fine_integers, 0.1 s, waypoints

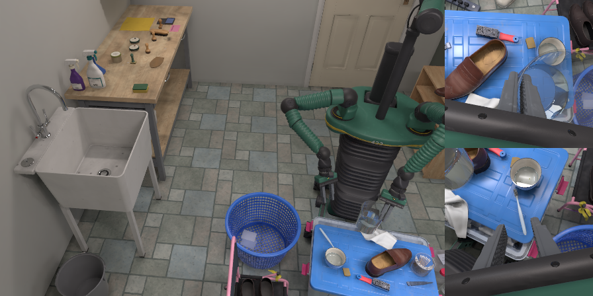R 458 -175 717, 36 31 -88, 66 -76 0, 38. L 522 93 747, 41 -12 -90, -16 -98 6, 7. Base. Camera 1723 -317 2215, -68 -24 -70, -33 94 -1
45841,-17501,71677,-27104,-10122,-6780,3831,52198,9349,74652,29669,-2250,6550,709,0,0,0

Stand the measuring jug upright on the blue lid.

45841,-17501,66677,-27314,-9865,-6924,3831,52526,8405,69652,29438,-2495,6473,0,16,48,1
